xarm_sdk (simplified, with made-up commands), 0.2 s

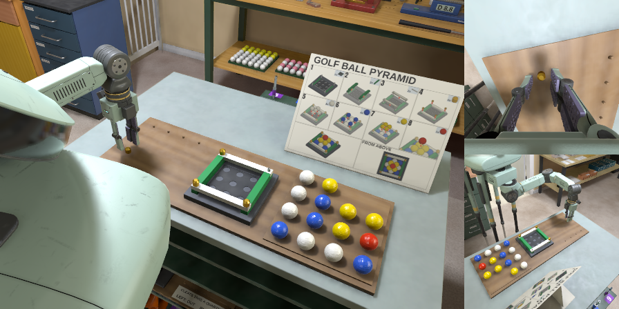R 695 159 54, 0 0 -100, 90 -44 0, 33. Base. Camera -50 -296 703, 75 14 -64, 22 -98 4
arm.set_servo_cartesian([695.4, 158.5, 53.6, -179.9, -0.2, 64.1])
arm.set_gripper_position(234)
base.move(0.0, 0.0, 0.0)

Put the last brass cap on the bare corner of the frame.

arm.set_servo_cartesian([695.4, 158.6, 37.6, -179.9, -0.2, 64.1])
